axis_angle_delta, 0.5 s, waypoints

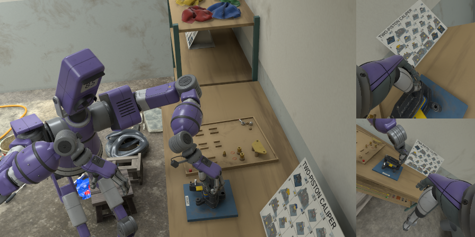R 481 -55 1089, 0 1 -100, 67 74 1, 96, tips 15 -12 123, 21 106 124, 4 106 125, -13 107 122. L 581 296 942, 5 4 -100, -82 -56 -6, 8, tips 15 -36 124, 24 -57 126, 6 -61 125, -10 -40 66. Base. Camera 1479 -371 2014, -71 43 -55, 56 83 -7

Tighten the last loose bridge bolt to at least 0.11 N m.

right position: 0.0 0.0 0.0
left position: -0.1 0.1 -0.1; rotation: -0.01 -0.01 -1.00 27.7; gripper: 0.0; thumb: 0.2 -1.9 -0.8; index: -0.3 1.0 -0.5; middle: -0.1 1.0 -0.5; ring: 0.0 0.0 -0.5
